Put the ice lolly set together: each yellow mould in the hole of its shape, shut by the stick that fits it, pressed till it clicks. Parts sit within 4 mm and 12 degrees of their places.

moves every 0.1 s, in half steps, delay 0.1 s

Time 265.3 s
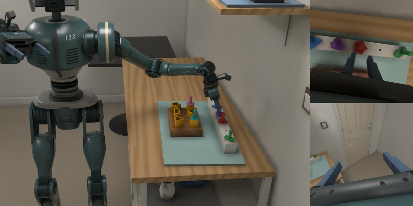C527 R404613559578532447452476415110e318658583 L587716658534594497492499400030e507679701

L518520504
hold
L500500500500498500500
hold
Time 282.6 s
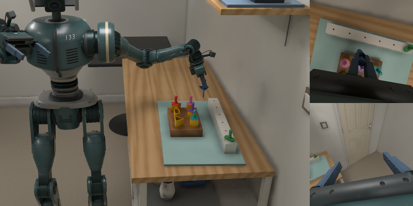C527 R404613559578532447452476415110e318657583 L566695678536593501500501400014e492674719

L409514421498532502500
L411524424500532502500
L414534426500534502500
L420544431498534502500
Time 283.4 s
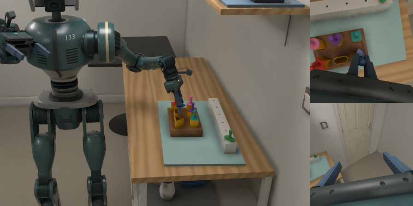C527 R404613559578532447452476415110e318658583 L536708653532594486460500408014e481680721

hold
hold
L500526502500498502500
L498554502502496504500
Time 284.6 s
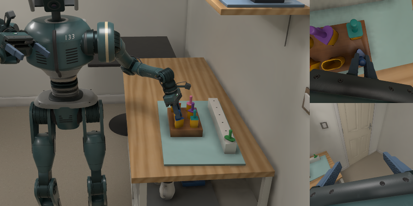C527 R404613559578532447452476415110e318658583 L536724653532594486461500408014e474684720

hold
L498510502
L498500502502500504516
hold
hold
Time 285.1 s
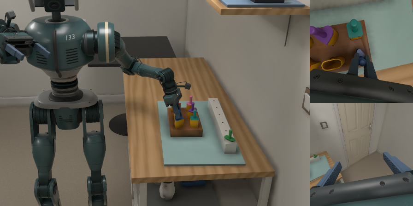C527 R404614559578532447452476416110e317658583 L536724653532594486461500408015e474684720

L500498500
L504496498500498500500
L517476491500492500500
L532456481500484500500
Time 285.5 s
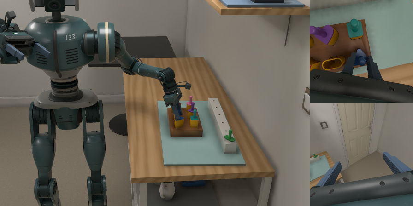C527 R404613559578532447452476415110e318658583 L536724653531594487461500408030e475684720

L557454465500478500500
L579462451500474500500
L591472444498474500500e602486435
L596482442498476498500e600468441
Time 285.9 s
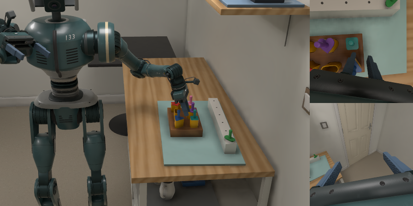C527 R404613559578532447452476415110e318658583 L545716648532594491473500404030e490685711

L596490442500476498500
L596494440500476498500
L594502438500476500500
L594508438498476500500
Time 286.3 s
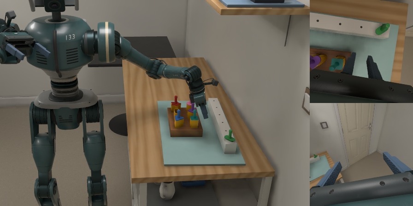C527 R404613559578532447452476415110e318658583 L568713635534594498493500400030e509680697

L592514440498474498500
L587520444500474498500
L568528456500478498500
L545530472500482498500
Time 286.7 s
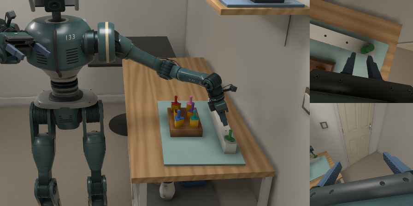C527 R404613559578532447452476416110e318658583 L587715623534594504512500401030e522672678

L521524486500490498500
L507510495
hold
hold
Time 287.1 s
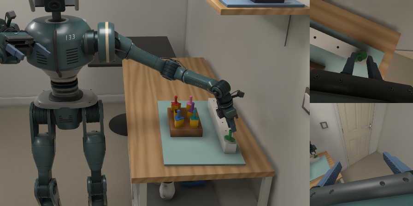C527 R404613559578532447452476416110e318658583 L594719619534594508521501402030e524669670

hold
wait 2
L498502500
hold
hold
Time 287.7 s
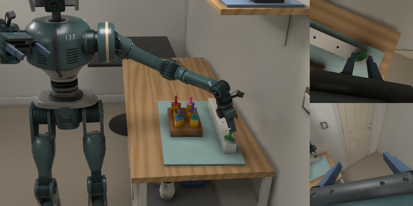C527 R404613559578532447452476415110e318658583 L593719619535594508521500402030e524669671

hold
L502520502
L502542504500500498500
L502550502
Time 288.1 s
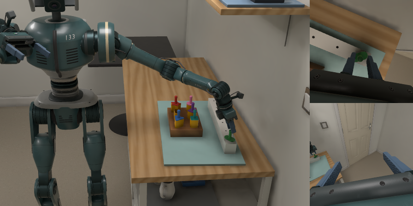C527 R404613559578532447452476415110e318658583 L594722619535593508521500402030e524670671

L500544500500500498492
L500526498
L500512500
L502502500
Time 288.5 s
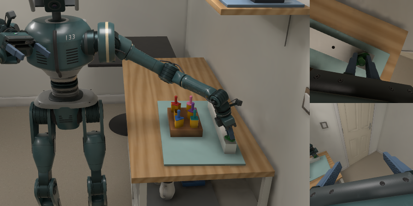C527 R404613559578532447452476415110e318658583 L594730619536593508521500402022e522673670

L500502500
hold
L500500500500500500478
L500500500
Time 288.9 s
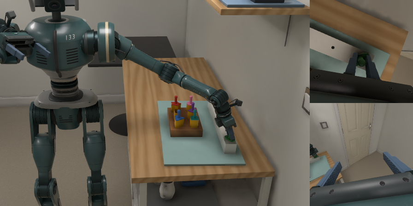C527 R404613559578532447452476415110e318658583 L594730620536593508521500402018e522673669

hold
hold
L500496500
L500470500
L500440500
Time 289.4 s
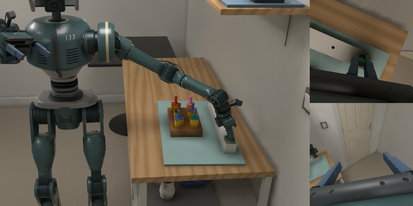C527 R404614559578532447452476415110e318658583 L594729620536593508521500402014e522673670

L500414502500502500500
L493404509500506502500
L471416530500514502500
L445436551500522500500
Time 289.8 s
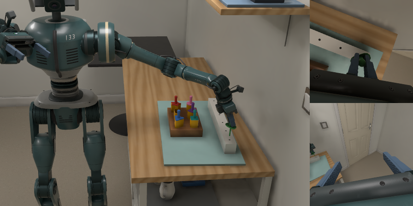C527 R404614558578532447452476415110e318658583 L592711620536593506518500402014e525667674

L431454570500526500500
L427462576502524500500e454530588
L425470576502524500500e450518588
L423474575502524500500e444516583
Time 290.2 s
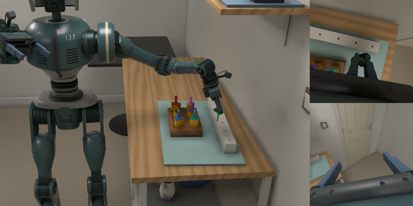C527 R404614559578532447452476415110e318658583 L578701634537593500499500400014e518672691

L423480575500522502500
L421486577500522502500
L419490575502524502500
L419496575502524502500
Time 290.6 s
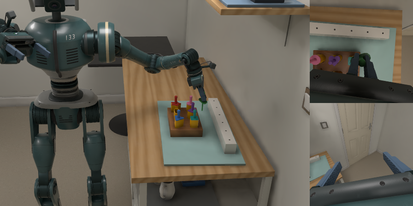C527 R404614559578532447452476415110e318658583 L561697649536593493482500402014e504676707

L419504575500524502500
L419514575500524502500e387522554
L423530569500526502500e378522541
L432546560500526502500e379514533
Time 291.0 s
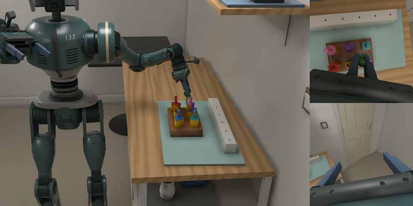C527 R404613559578532447452476415110e318658583 L544698665534593487465500406014e484680720

L454554542500520500500e404506519
L474552522500512500500e437508506
L489532507502506500500
hold
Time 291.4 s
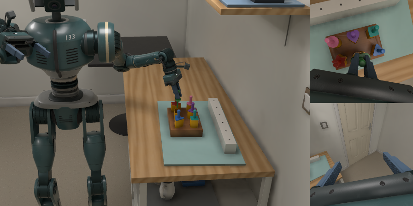C527 R404614559578532447452476416110e318658583 L536708672532593483454500411014e463682725

L500502500
hold
L500504500
L502526498500500502500
L502552498
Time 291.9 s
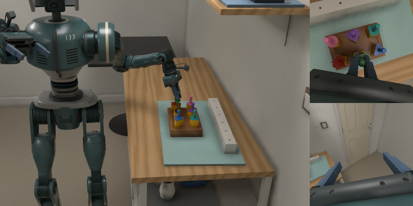C527 R404613559578532447452476415110e318658583 L536709672532593483453500412014e462682725

L500562500500500502500
L498558500
L498546500
L498538500
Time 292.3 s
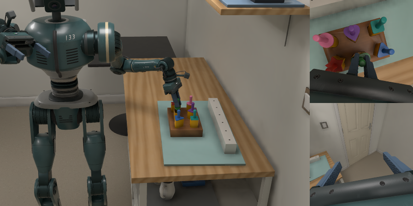C527 R404613559578532447452476415110e318658583 L536719672531594483453500412014e459685723

L500532500
L498528500
L498522500
hold
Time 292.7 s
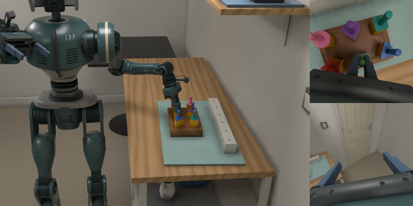C527 R404613559578532447452476415110e318658583 L536724672531593483453500412014e457686722

hold
L500510500
L500502500502500504516
L500500498
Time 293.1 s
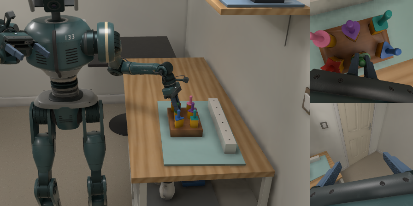C527 R404614559578532447452476415110e317658583 L536724672532593483453500412014e457686722

hold
hold
L500496500
L500476500
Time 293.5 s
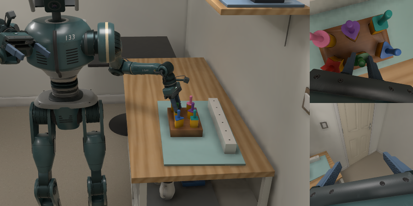C527 R404613559578532447452476415110e318658583 L536724672531594484453500412030e458686722

L502452500500500500540
L502432500500496500540
L500424502500490500540
L500424502500482500540
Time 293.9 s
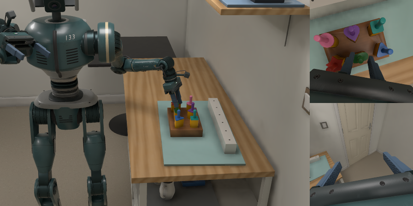C527 R404613559578532447452476415110e318658583 L536715672531594484454500411040e461684724

L502428502500476502540
L502436502500474502540e543496494
L502446502500472502540
L500456502500472502534
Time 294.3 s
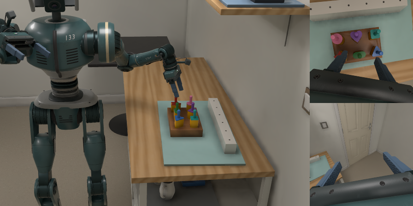C527 R404613559578532447452476415110e318658583 L536700673532594489468500405076e469681724

L500464502500472502500
L500476502500476502500
L502486502500482500500
hold
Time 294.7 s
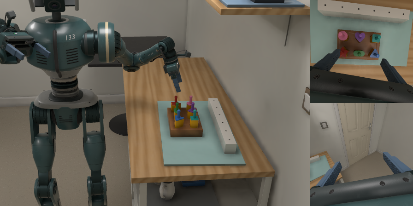C527 R404613559578532447452476415110e318658583 L536692673532595495487499401110e476681723

L500498500500498500500
hold
hold
hold
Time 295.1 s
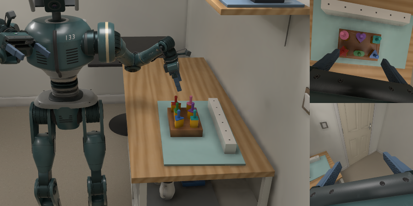C527 R404613559578532447452476415110e318658583 L536691673532595496491499400110e477681723

hold
hold
hold
hold
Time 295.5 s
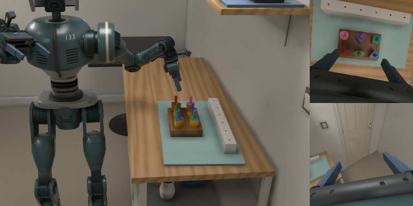C527 R404613559578532447452476415110e318658583 L536691673532595496491499400110e477681723

hold
hold
hold
hold
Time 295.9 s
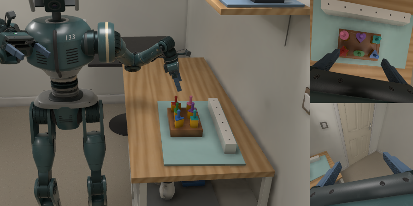C527 R404613559578532447452476415110e318658583 L536691673532595496491499400110e477681723

done
